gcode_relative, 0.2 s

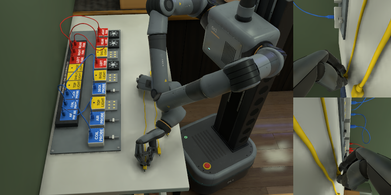R 428 -146 17, -33 -73 -59, 83 -53 19, 2, tips 16 37 123, 25 60 126, 6 51 122, -13 40 63. L 623 238 19, 40 68 -61, -91 37 -18, 2, tips 16 -36 123, 25 -59 126, 6 -51 122, -13 -40 62. Base. Camera 896 770 1040, -31 -60 -74, -89 46 0

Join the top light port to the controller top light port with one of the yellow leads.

T1 G91 G1 X0.4 Y-0.6 Z11.4 A0.0 B0.0 C0.0 S0.0
T1 M100 (ring) 0.0 0.0 -1.7
T2 G91 G1 X0.0 Y0.1 Z11.2 A0.0 B0.0 C0.0 S0.0
T2 M100 (thumb) -0.5 5.7 1.7
T2 M100 (index) 0.0 -1.2 1.2
T2 M100 (middle) 0.0 -2.5 1.4
T2 M100 (ring) 0.0 0.0 -1.7
